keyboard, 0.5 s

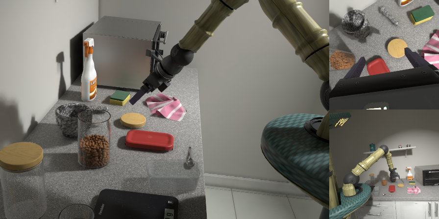R -39 496 1155, -56 79 23, 38 0 93, 110. Camera 654, 4 43 90, 100 -9 0

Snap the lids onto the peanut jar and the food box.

> a11 f51 w73 k1 e3 l4
